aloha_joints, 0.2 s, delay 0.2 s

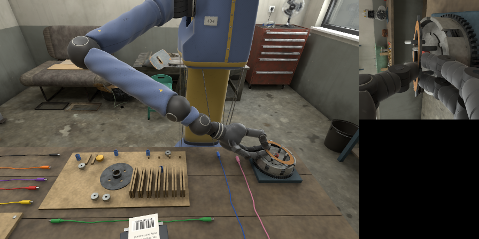R joints 71 40 -98 104 -15 16 -120, 710 116 103, -1 92 -38, 1 -38 -92, 0, tips 0 -10 176, 15 9 178, -15 9 177. Torso joints 732. Base. Camera 1228 -190 579, -82 -1 -57, -2 100 1
[1.238, 0.693, -1.714, 1.811, -0.266, 0.286, -2.102, 0.00, 0.000, -0.010, 0.176, 0.015, 0.009, 0.178, -0.015, 0.009, 0.177, 0.732, 0.000, 0.000, 0.000]

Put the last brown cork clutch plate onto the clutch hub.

[1.230, 0.691, -1.717, 1.803, -0.262, 0.288, -2.110, 0.00, 0.000, 0.015, 0.161, 0.015, -0.011, 0.168, -0.015, -0.011, 0.167, 0.733, 0.000, 0.000, 0.000]
